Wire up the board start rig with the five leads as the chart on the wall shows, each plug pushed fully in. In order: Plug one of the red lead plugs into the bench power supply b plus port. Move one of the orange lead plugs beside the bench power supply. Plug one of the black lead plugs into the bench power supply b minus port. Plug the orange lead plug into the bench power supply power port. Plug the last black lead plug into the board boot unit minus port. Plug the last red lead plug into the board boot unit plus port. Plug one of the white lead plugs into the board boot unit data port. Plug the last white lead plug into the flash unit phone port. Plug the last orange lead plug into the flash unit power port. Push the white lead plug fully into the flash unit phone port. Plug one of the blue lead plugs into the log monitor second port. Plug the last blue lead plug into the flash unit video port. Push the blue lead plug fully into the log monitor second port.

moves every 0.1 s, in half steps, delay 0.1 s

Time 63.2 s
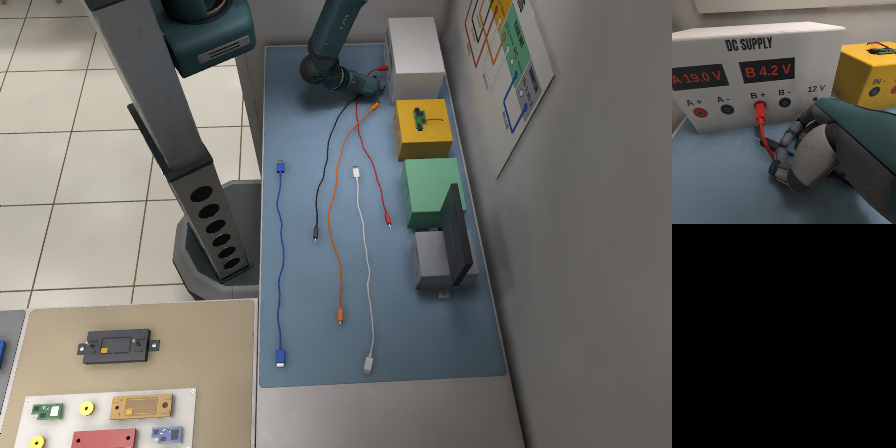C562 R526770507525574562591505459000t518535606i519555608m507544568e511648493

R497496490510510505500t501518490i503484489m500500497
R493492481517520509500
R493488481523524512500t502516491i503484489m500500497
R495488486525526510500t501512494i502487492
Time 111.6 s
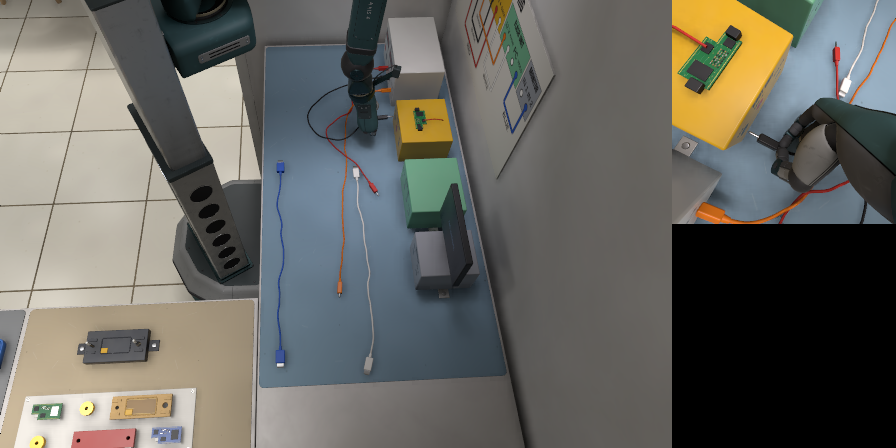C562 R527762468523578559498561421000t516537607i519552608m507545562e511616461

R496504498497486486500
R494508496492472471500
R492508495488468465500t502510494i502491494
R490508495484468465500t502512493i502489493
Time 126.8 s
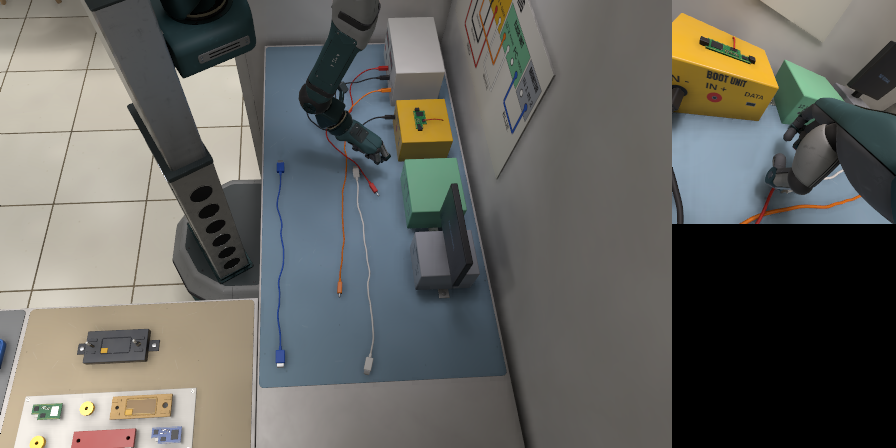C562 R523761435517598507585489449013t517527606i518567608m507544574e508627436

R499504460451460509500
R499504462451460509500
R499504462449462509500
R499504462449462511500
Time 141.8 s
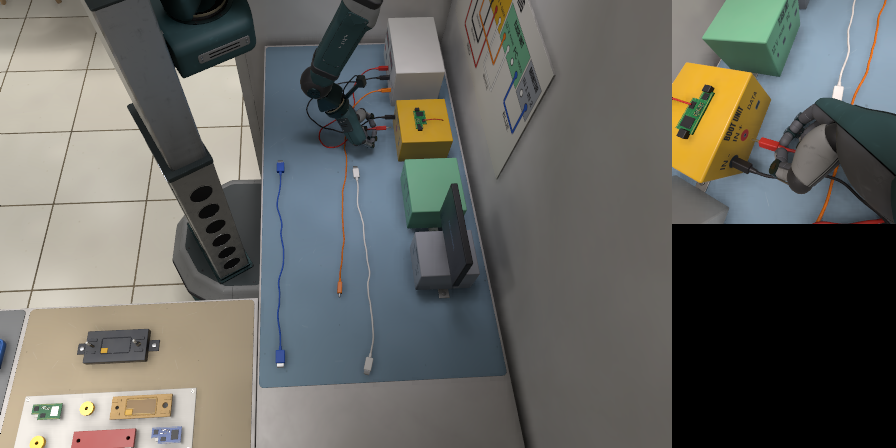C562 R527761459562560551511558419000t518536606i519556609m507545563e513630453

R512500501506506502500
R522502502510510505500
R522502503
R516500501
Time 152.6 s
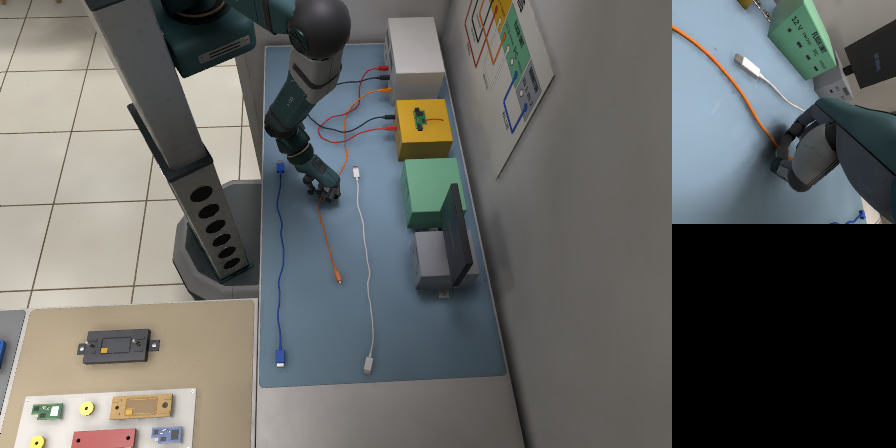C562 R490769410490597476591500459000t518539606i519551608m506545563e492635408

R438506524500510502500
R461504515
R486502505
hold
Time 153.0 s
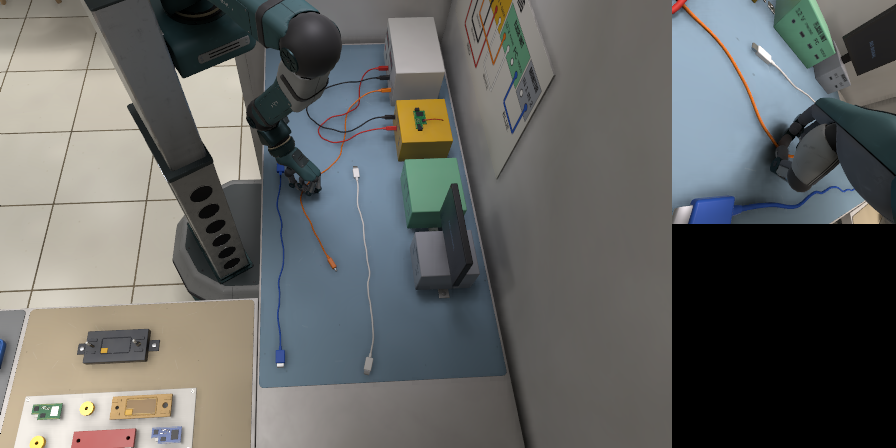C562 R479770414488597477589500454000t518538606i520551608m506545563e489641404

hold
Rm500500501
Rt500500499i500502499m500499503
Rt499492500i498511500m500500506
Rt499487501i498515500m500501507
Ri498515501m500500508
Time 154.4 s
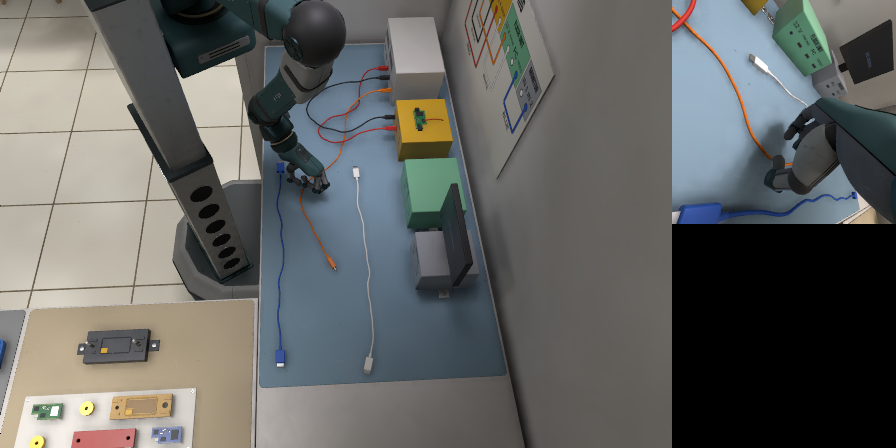C562 R483764415489596475592500460016t517525607i517569608m506544574e492635407

R582492532492462501500
R584500532492464501500
R582506534492466501500
R576510533492468501500
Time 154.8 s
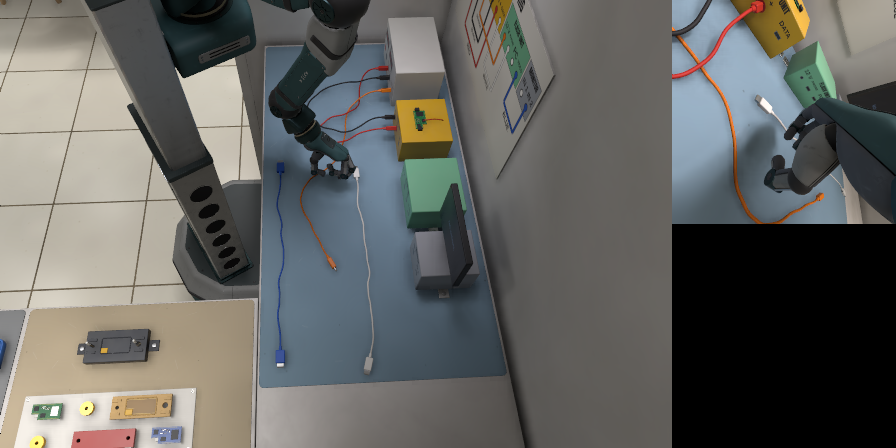C562 R500762420495594467599500486016t517525607i517569608m506544574e501629421

R549506523496480500500
hold
hold
hold
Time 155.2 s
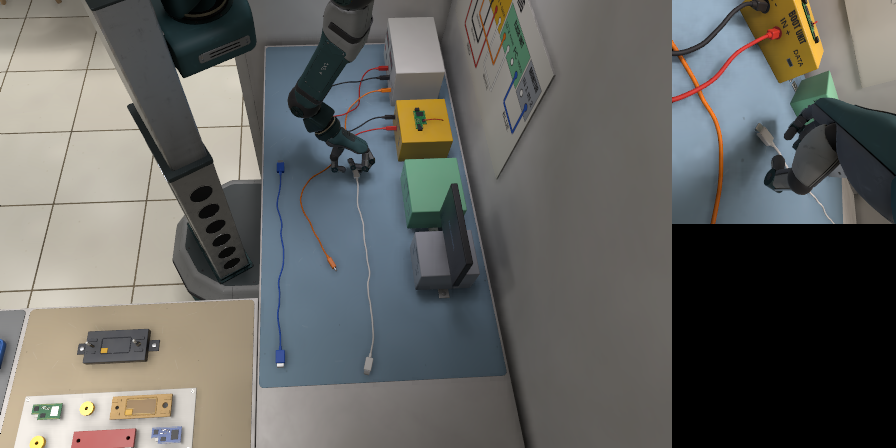C562 R511763425500593463600501501016t517525607i517569608m506544574e505628429

R515518509496492500500
R525536514492486499500
R517538509494490500500
R506530504
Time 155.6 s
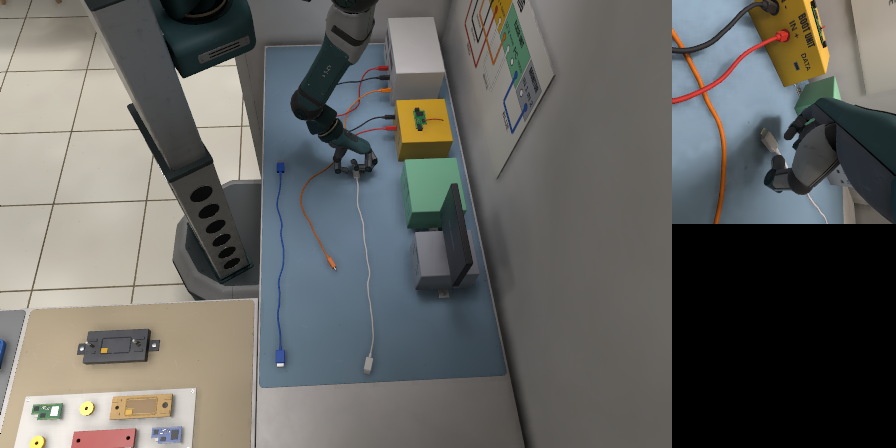C562 R514767426502592460600500507016t517525607i517569608m506544574e507632431

R502518502
hold
hold
Rt500505500i500495501
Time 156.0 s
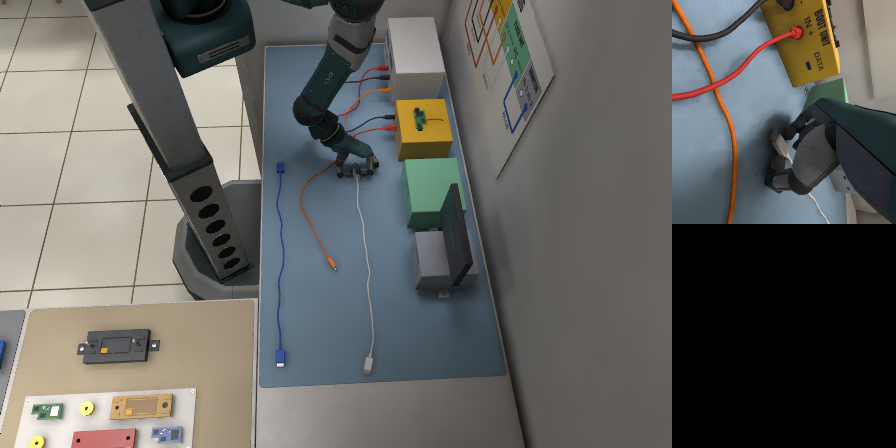C562 R515770426504591460600500508016t517525607i517569607m506544574e508636431

Rt501505500
hold
Ri501495500
Rt500501500i501495500
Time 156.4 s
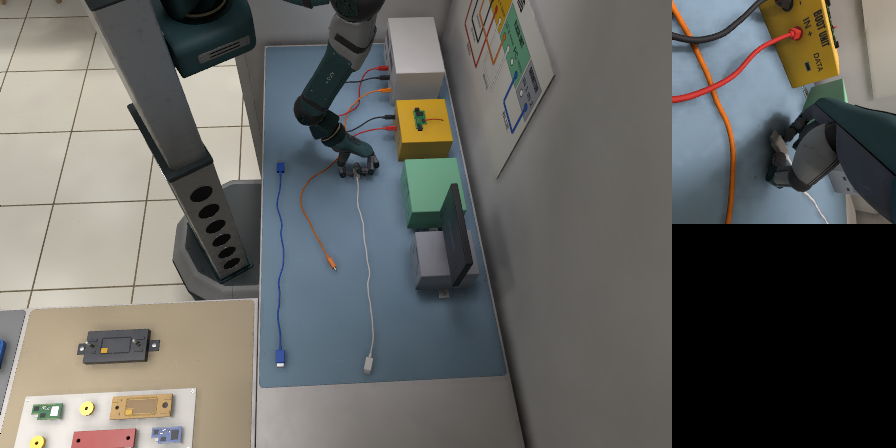C562 R515770426504591460600499508010t518530607i517566608m506544574e508636432

Rt500502500i501495500
Rt500502500i501495500
Rt500503500i500495500
Rt500503500i500495500
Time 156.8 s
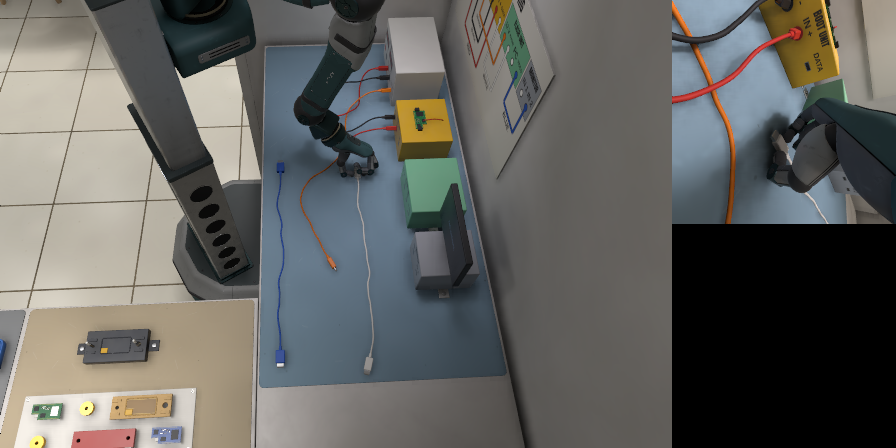C562 R515770426504591460600499508006t517532607i518563608m506544574e508636432

Rt500503500i500495500
Rt500500499i500498499
Rt501503497i501495497m500500498
Rt501507496i501491496m500500497
Rt501508496m500500497
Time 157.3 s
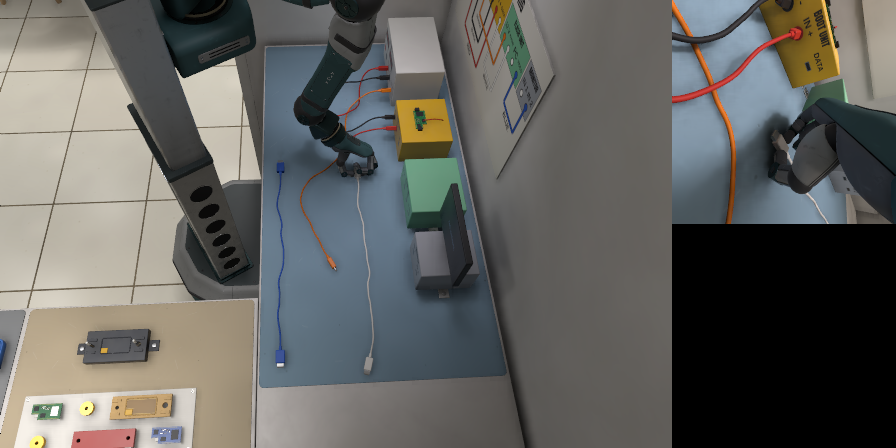C562 R515770426504591460600500508004t517533606i518561607m506544574e508636432

Rt501508497i502491497m500500497
Rt501509496i502490496m500500497
Rm500500497
Rm500500497
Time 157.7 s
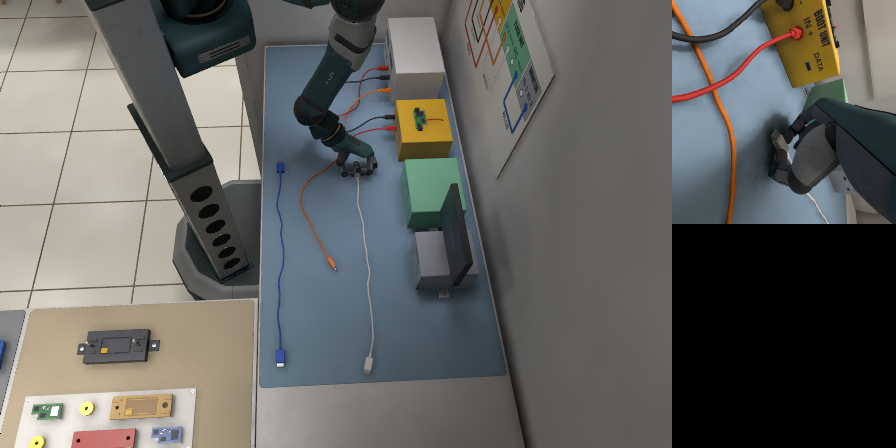C562 R515770426504591460600500508004t518533606i519560607m506544570e508636432

hold
R496504500504504500500m500500497
R492500501518522497500
R490498503533540492500m500500497
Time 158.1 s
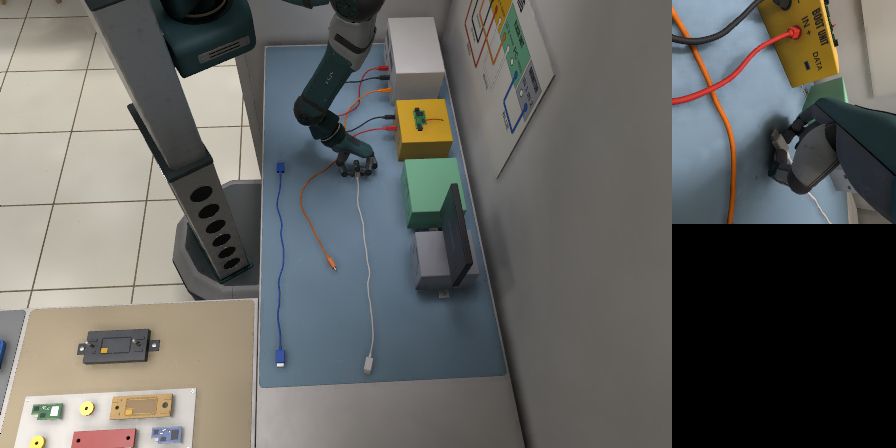C562 R515770427503592462600499505004t518533606i519560607m506544566e508636432

R490498503539550489500
R492498503541554487500t501508496i501491496m500501498
R492500505541554487500t501507497i501492496
R491502507539552485500t501508496i501491495
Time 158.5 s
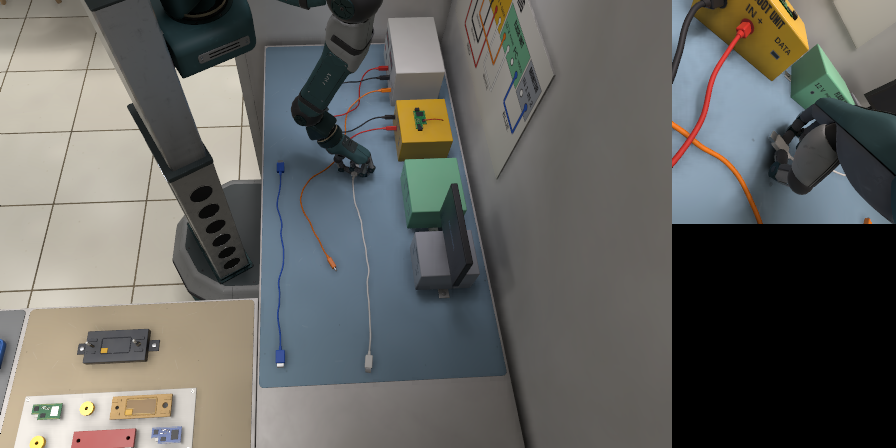C562 R513770429503599490594494466004t517533606i518560608m506544563e507635429

R489502511537552483500t502507497i502492496
R489502513539552483500t502508496i502491495
R491502515539552483500t502509496i502490495
R493502518539552481500
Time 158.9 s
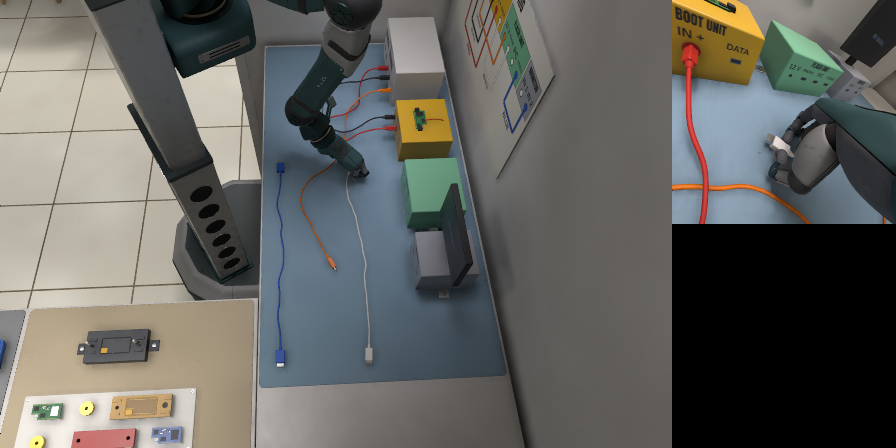C562 R512770432517597516573498432004t517533606i519560608m506545563e506637428

R493502520539552481500
R495500522541552481500
R496500524543550481500
R498500526543550483500
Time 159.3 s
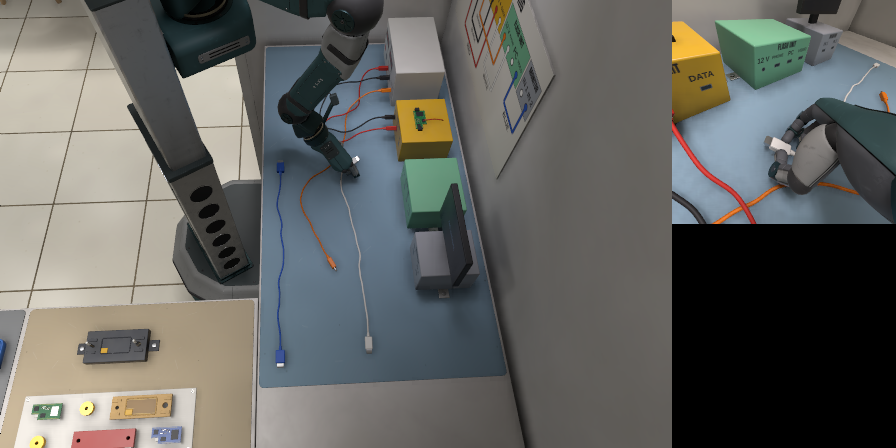C562 R511770437541585533543515411004t517533606i518560608m506545563e507641429

R500498528545548489500
R504496530546546499500t501508496i501491495
R512496531547542517500t501509496i501490495
R522496532544536533500
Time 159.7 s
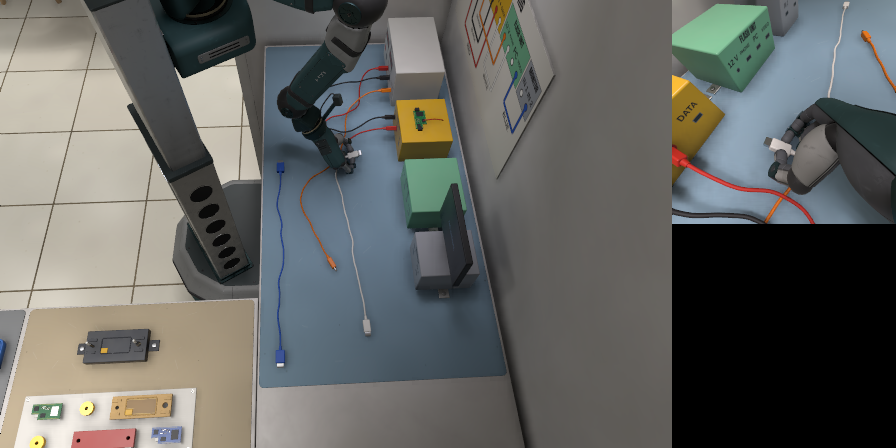C562 R513768443558570542511544411004t517533606i518560607m506545563e509641434

R543498519538538531500
R562500500529540520500t502510495
R565504486517532509500
R554508480510522501500
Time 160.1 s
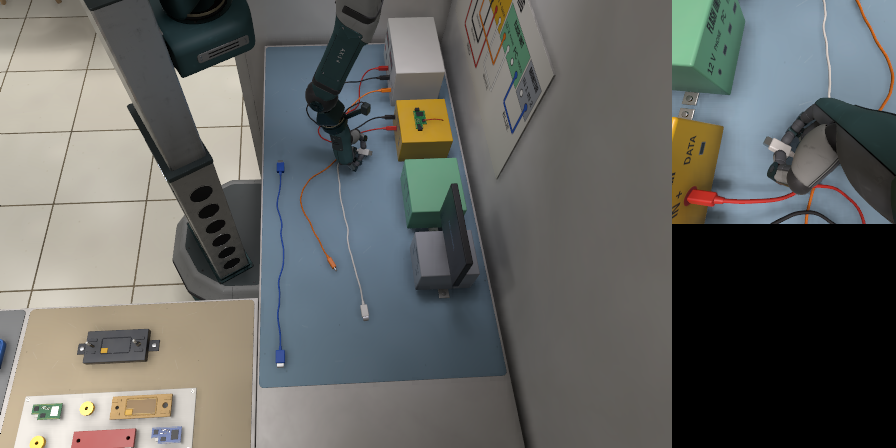C562 R521766443558570542478564426004t518532607i518559607m506545563e510627439

R535508486
hold
hold
hold
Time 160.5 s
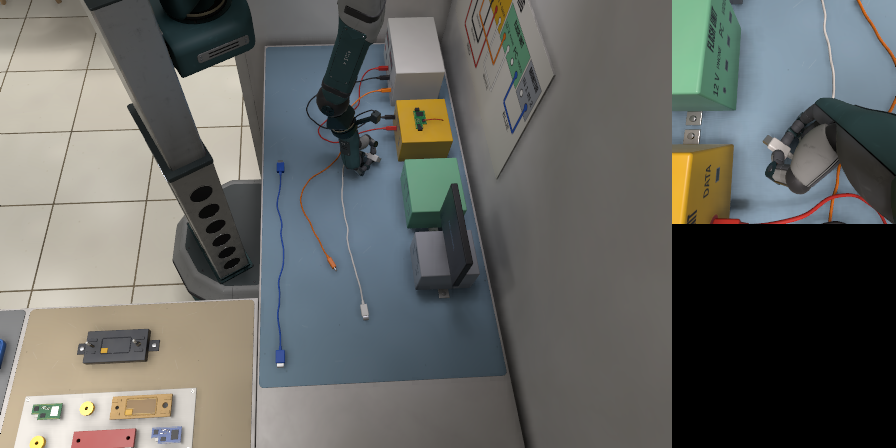C562 R525767440561569539472565429005t520531608i519557607m506545563e509625438

R513506509500498498500
hold
Rt499506497i501497498
Rt500499500i500501500
Rt500497500i500503500
Rt500495501i499505500
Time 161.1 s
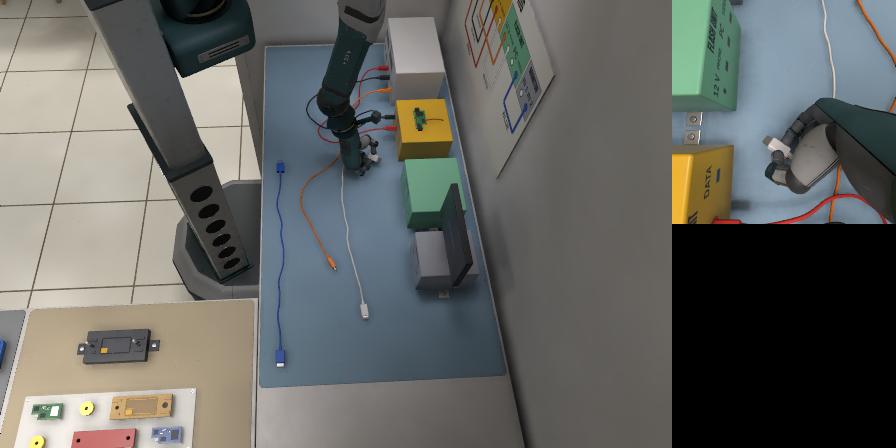C562 R525767440561569539472565430006t520530608i519557607m506545563e509625438

Rt498494499i498511501m500499503
Rt497494499i498514502m500499506
Rt497498498i497516503m500500507
Rt498502499i497517504m500500504
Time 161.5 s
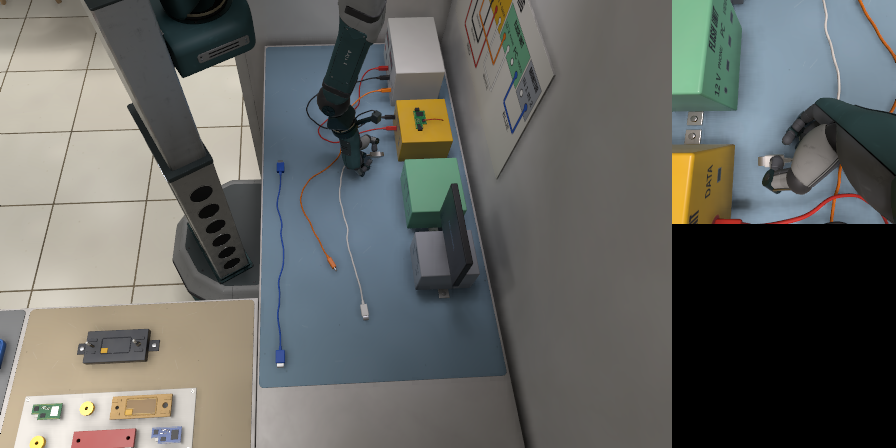C562 R525767440561569539472565429013t518523607i519558604m506543567e509625438

Ri497518505m500500502
Rt500502500i497520505m500500502
R505496508496494494500i496521506m500500502
R497474512489482487500i496522506m500500502
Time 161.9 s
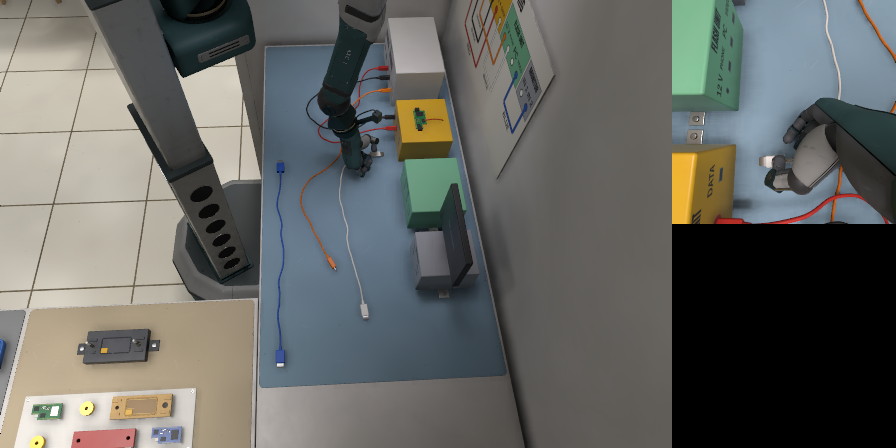C562 R526766440561569539473565429012t517526607i518562605m506544571e509625438

R489468515479470479500i497518504m500500503
R483480519470462470500i500503501m500500503
R477496518462458467500i501490499
R477502514456458467500i502487498
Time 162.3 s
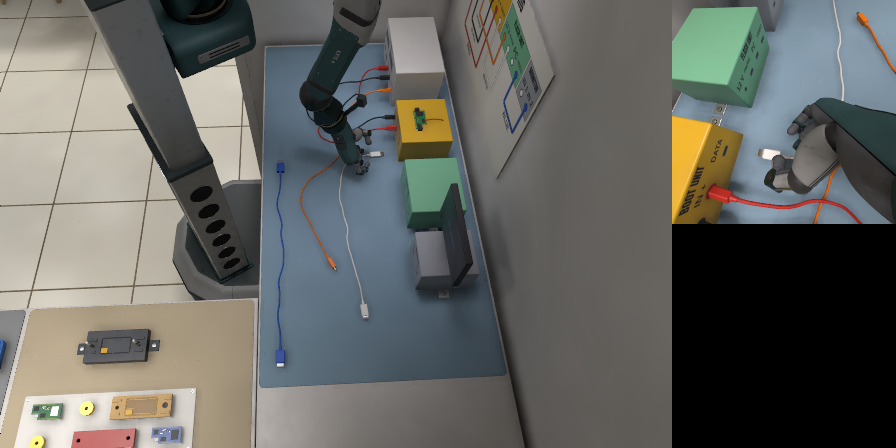C562 R522761442563566542501553415021t517525607i515580610m506544574e509627438

R477504510454462469500
R475504510452464469500i501495499
R479504511460474475500i500498499
R490502505479488487500
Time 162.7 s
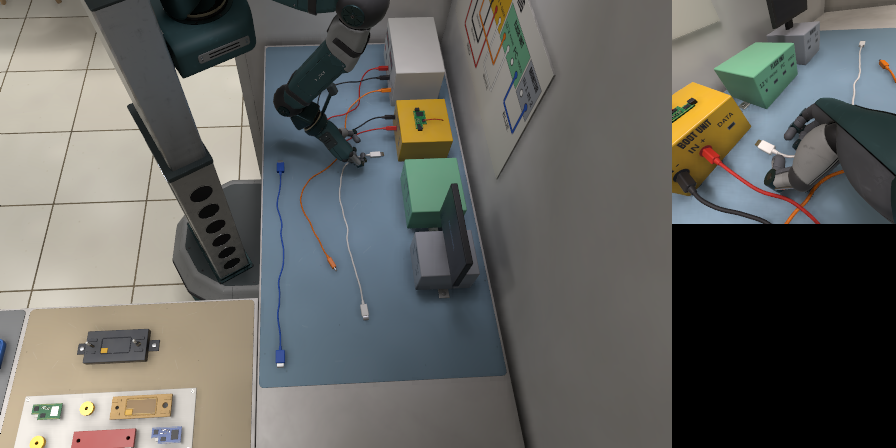C562 R517762444566565537534519408015t517526607i517568608m506544574e510645437

hold
hold
hold
R516508501500498500500i500499500
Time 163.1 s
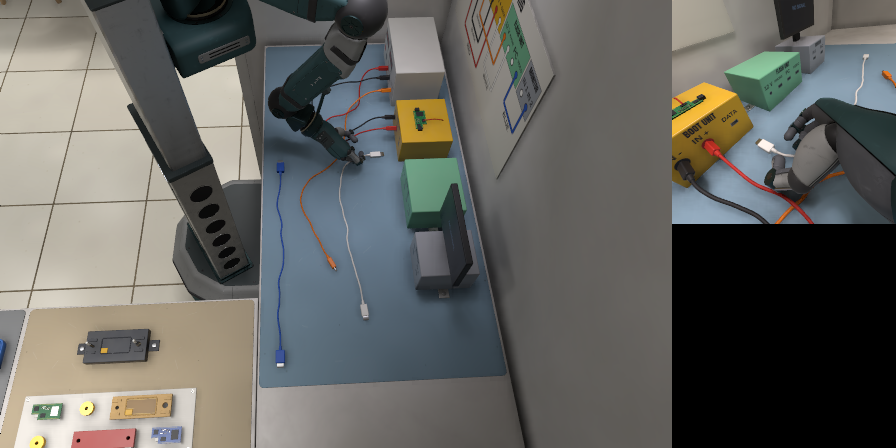C562 R517762444567565536537512408015t517526607i517568608m506544574e510650437

R532516500500496500500t500503499i500496499m500500498
R538520501500496500500t500501500i500499500m499500500
R534520500m500500501
R520520499500498500500m500500501
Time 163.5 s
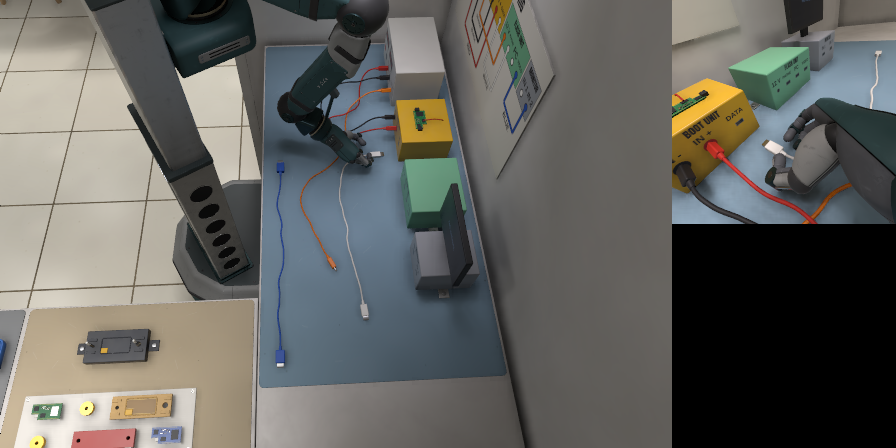C562 R523765445567565537539512409012t517527606i517566607m506543574e510650439

R506520498
R500520500
R500516500
hold
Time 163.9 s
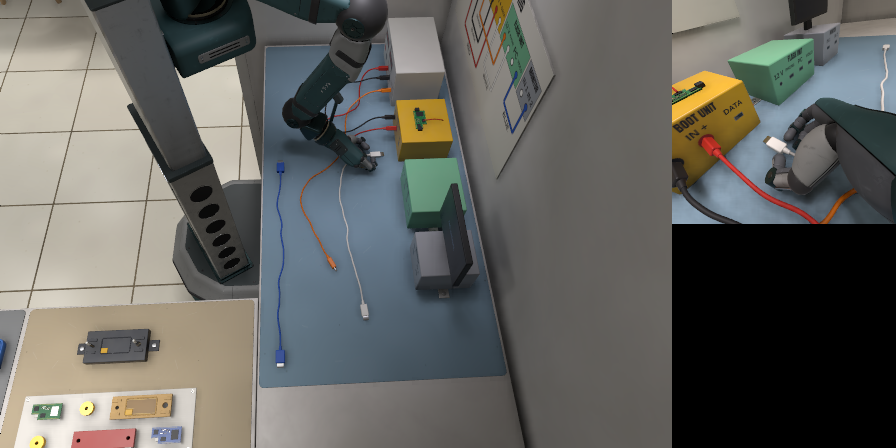C562 R525769445566565537540512409013t517527607i517567607m506543574e510653440

R500508500
hold
hold
Rt501505500i501495501
hold
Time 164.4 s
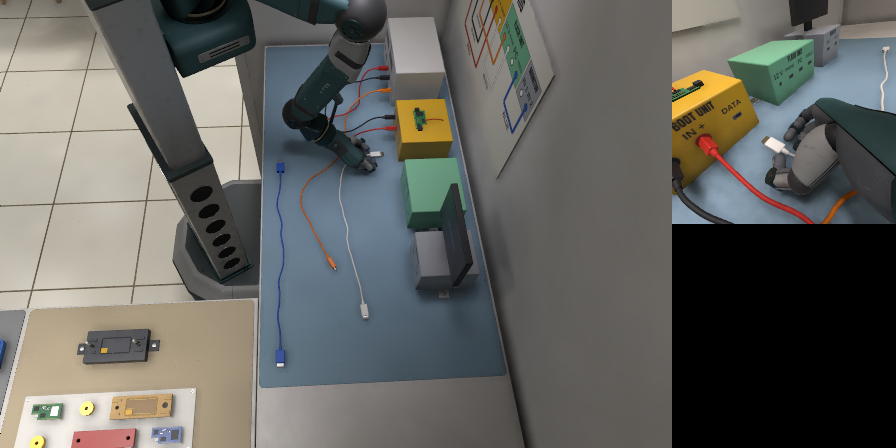C562 R525770444566565537540511409012t517527607i517567607m506542572e510654439

Ri500495500
Rt500502500i500494500
Ri501494500
Rt500502500i501494500
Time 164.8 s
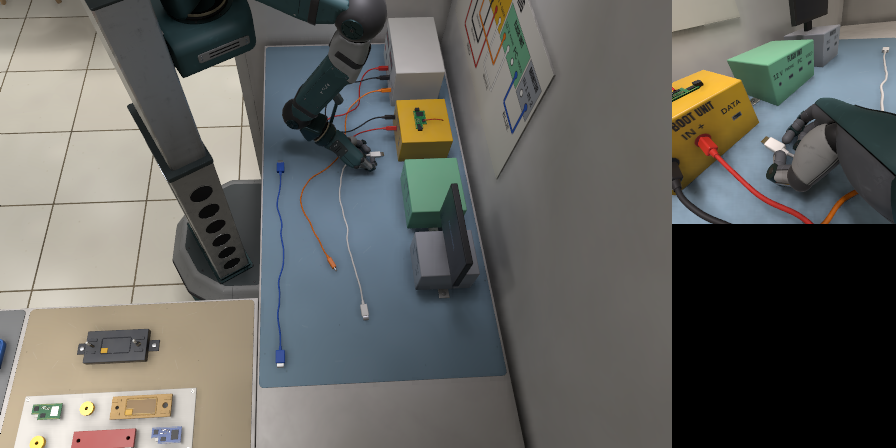C562 R525770444566565537540511409004t518532607i518561608m506542572e510654439

Rt500499499i500498498
Rt500502498i500497497m500502500
Rt501505497i501496496m501501498
Rm501500497
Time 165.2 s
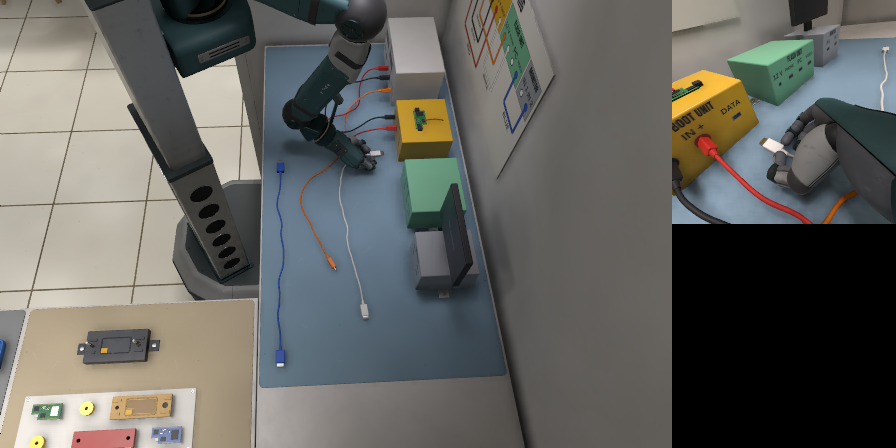C562 R525770444566565537540511409004t518531607i518558608m506542572e510654439

Rt500506497i501494497m501500497
R497506508m501500497
hold
Ri501493497m500500497
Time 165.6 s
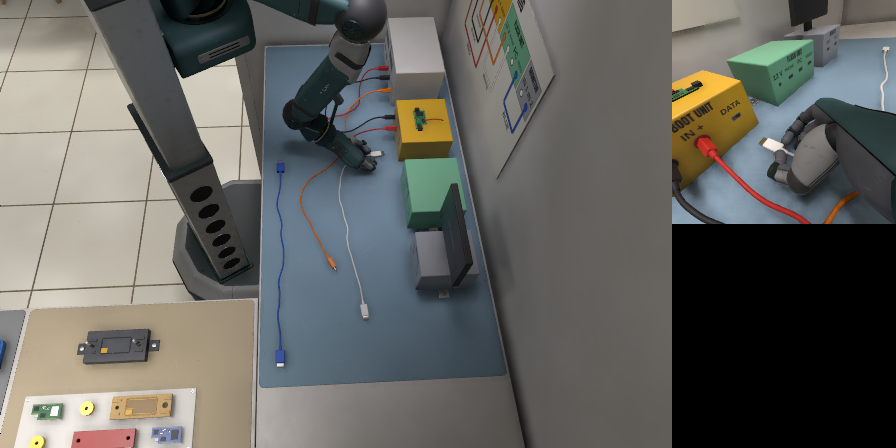C562 R525770444566565537540511409004t518532607i518559608m506543569e510654439

hold
R498504506t500506497i501492497m500500497
R500494506t501508495i502490495m501500497
R500480504t501509495m501500497
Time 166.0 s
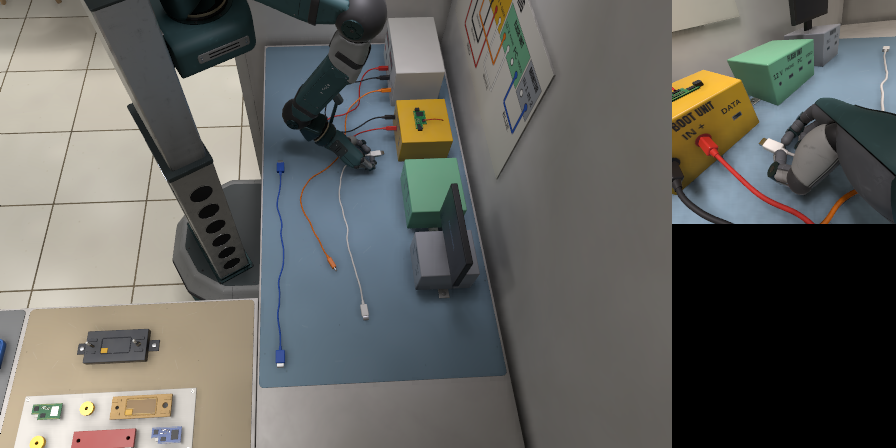C562 R525770444566565537540511409004t518533607i518559608m506544567e510654439

R508468503t500508496i502490495m500501497
R514464499500500498500t500505497i501493497
R522468500500500494500i501494497
R526476502500500494500t500504498
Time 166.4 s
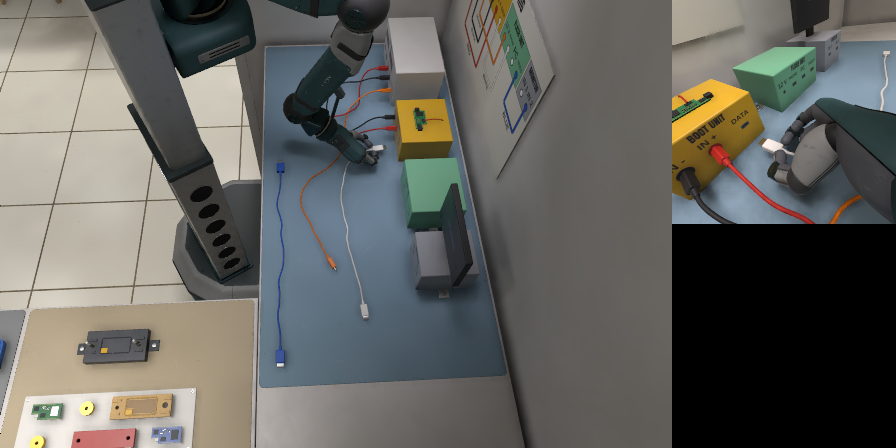C562 R526764444566565538540512409004t518533607i518559609m506544563e511648440

R520488501500498496500
R508496501500500498500
hold
hold
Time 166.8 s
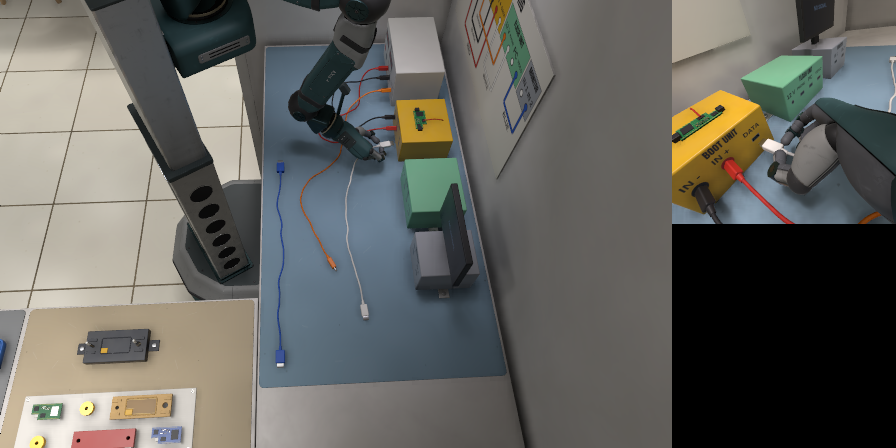C562 R530761445568562538541511409004t518532607i518559609m506545563e511645441

R508500499
R518500499
R518500499500498500500
R514500499
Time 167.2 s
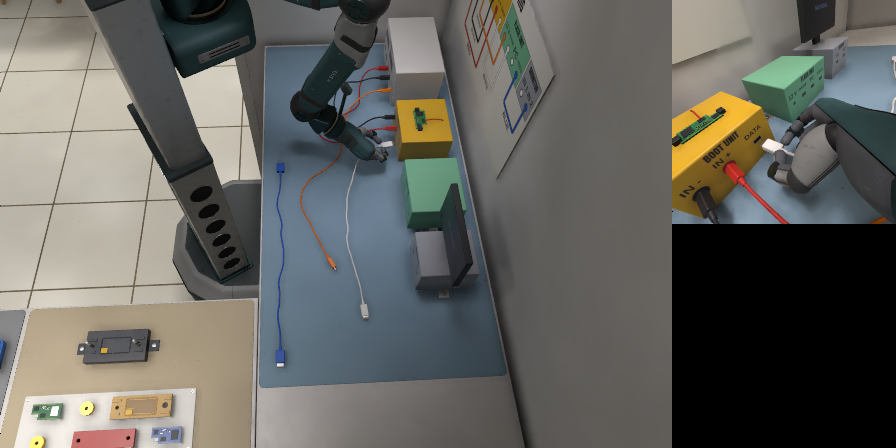C562 R532760444568562538541511409004t518532607i518559609m506545563e512644441

hold
hold
hold
R504500498t500505497i501493496
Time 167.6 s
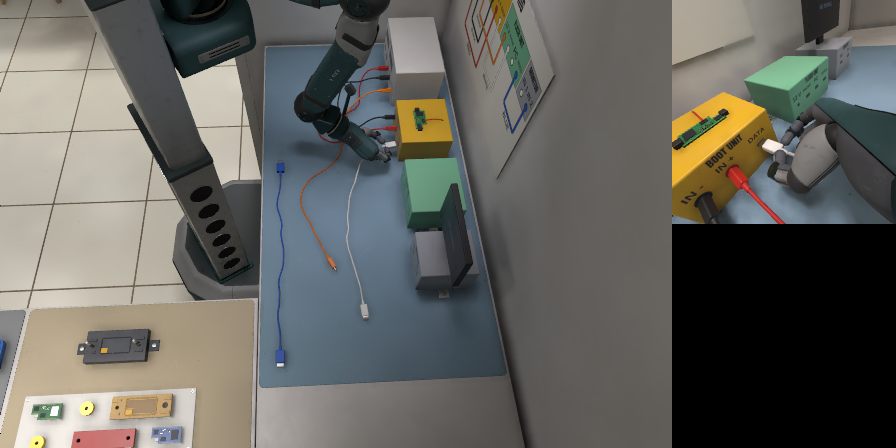C562 R534760444568562539541511410004t518532607i518559609m506545563e512644441

Rt500506497
R504500500i502492496
Rt501508496i502490495
Rt501509495i502489494
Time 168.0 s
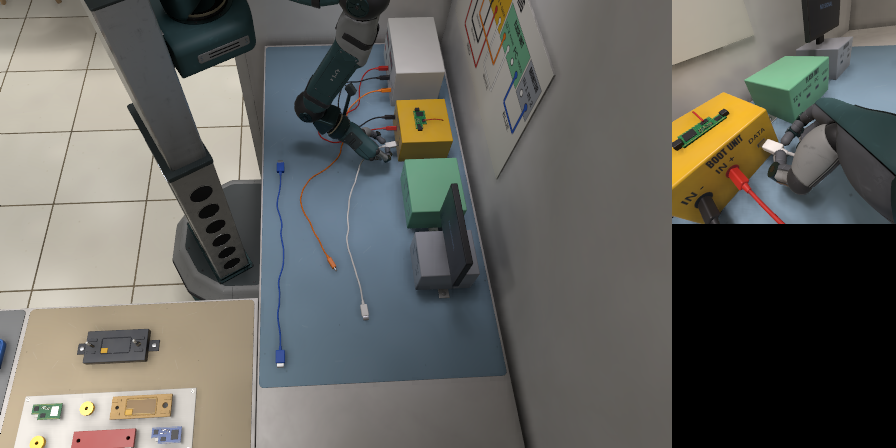C562 R534760444568562539541511410004t518532607i518559609m506545563e512643441

Rt501511494i502488493
Rt501514492i503486491
R506500500t502517490i504483489
R510500501
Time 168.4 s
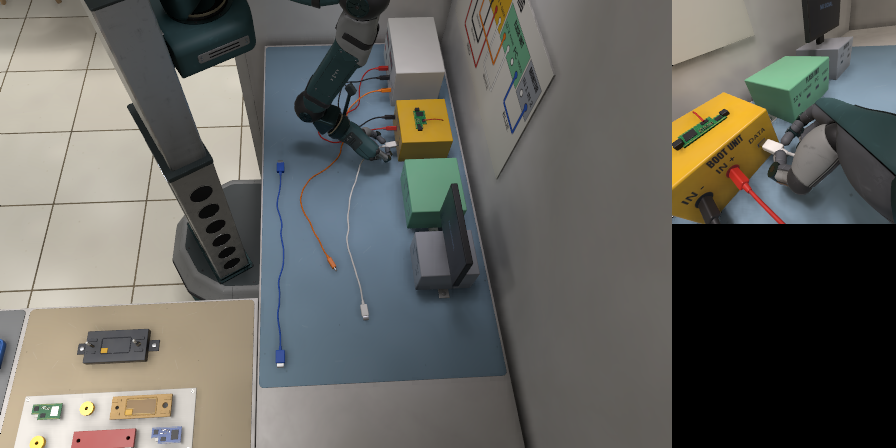C562 R534760444568562539541511410004t518533607i518559609m506545563e512643441

R512500501i504482489
R514500501500500502500
R514502501502500502500
R516502503
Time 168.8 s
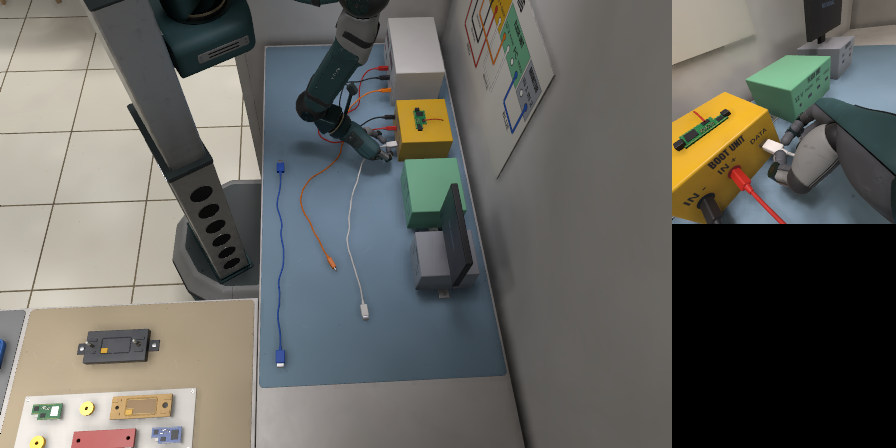C562 R535760445567563539542512410004t518532607i518558609m506545563e512643442

R518500505504500502500
R518500505508502505500
hold
hold
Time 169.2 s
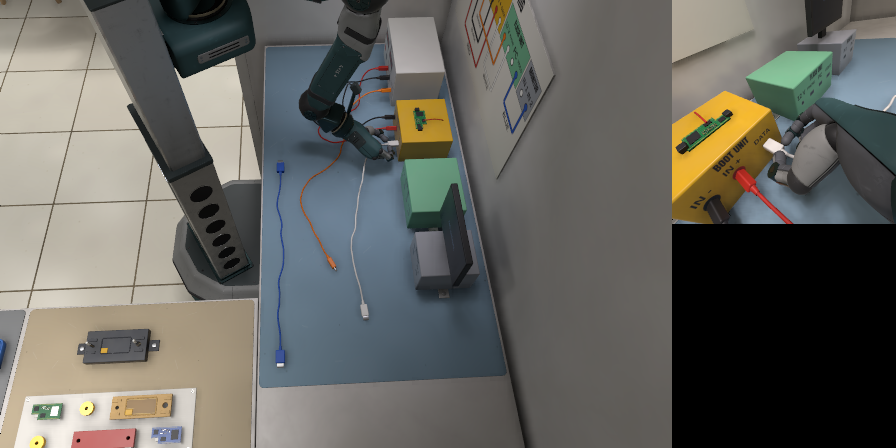C562 R536760446566562541540517410004t518532608i518557607m506545563e512641443

hold
R504500500t502516490i503487493
R498500500t501514492i502489495
Rt501512493i502490496
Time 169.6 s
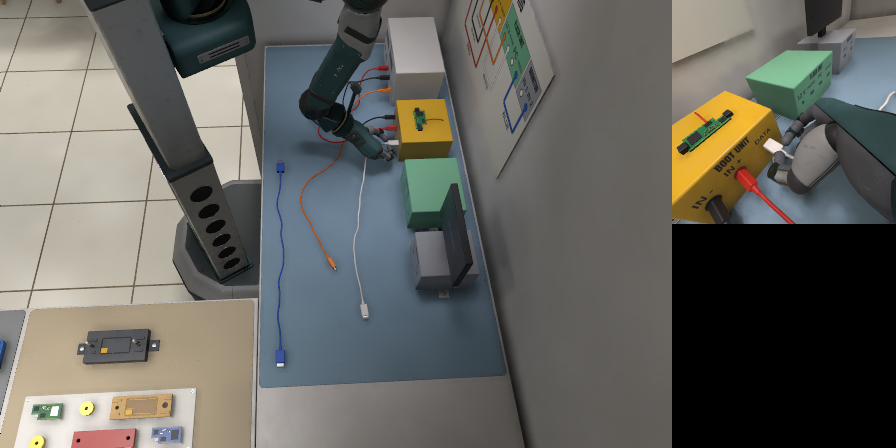C562 R536760446567562541540517410004t518531608i518557607m506545563e512641443

Rt501509494i502493497
R498500500t500508495i501494498
R498500502500500500500t500508494
hold
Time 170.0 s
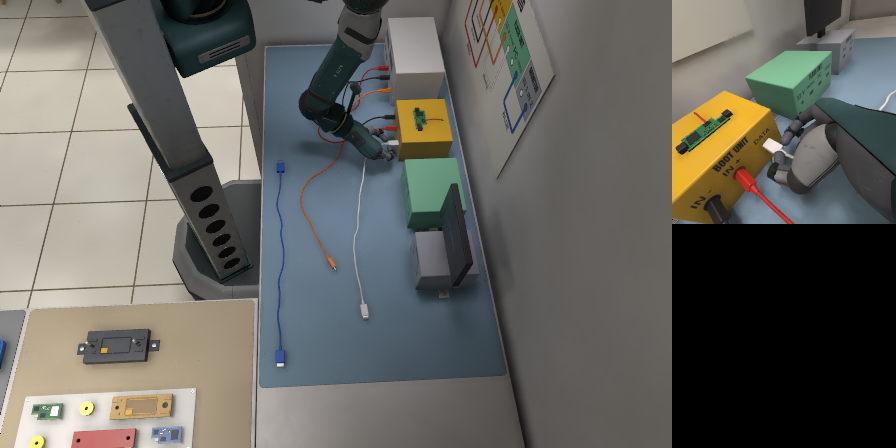C562 R536760445567562541540516410004t518531608i519557608m506545563e512641443

Rt501505496i501496498
Rt500502499i500498499
Rt500498501i500501500
Rt500496501i500503499
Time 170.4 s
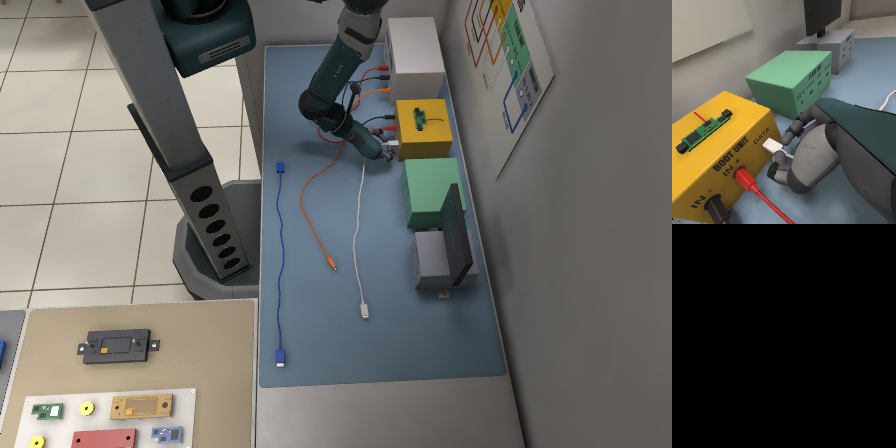C562 R535760446567562541540516410004t518532608i518558608m506545563e512641443

Rt500494501i500505500
Rt499497499i499507500m500499505
Rt500499498m500498507
Rt500501498m500499507
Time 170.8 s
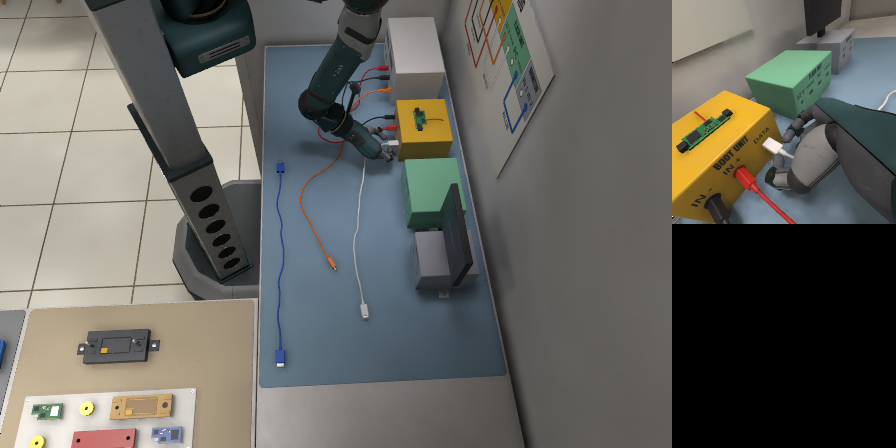C562 R535760446566562541540516410012t517527608i518564608m506544566e512641443

R496498498m500500506
R471484488500506500500m500501504
R447472480500510500500
R459478485m500500502
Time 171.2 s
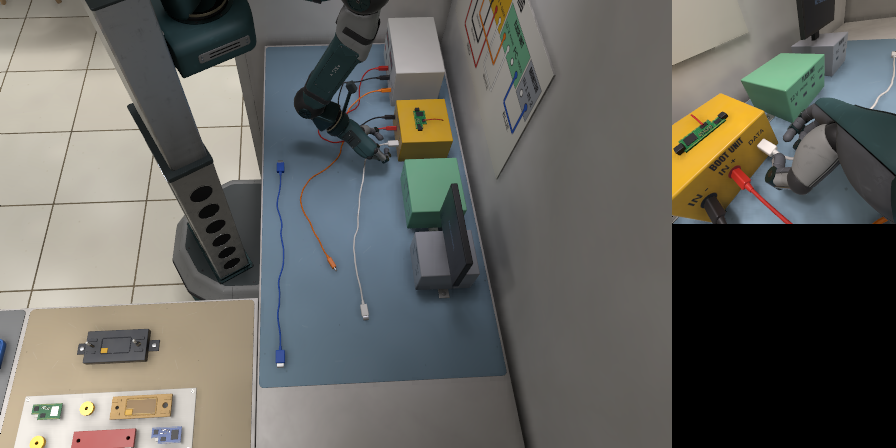C562 R531758444568563539537517409012t518528607i517566608m506543573e512640441

Rm500500501
hold
hold
R495502460481498507500t499496500i499504500
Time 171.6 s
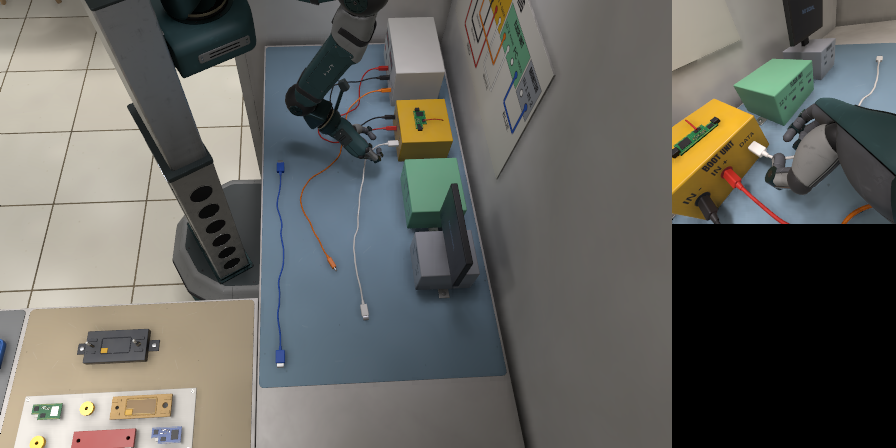C562 R528756443568563538536516408012t518528607i517566608m506543574e511639439

R490504417463494514500
R491504401457492517500
R491504403456490521500t500499500
R488504405456488523500
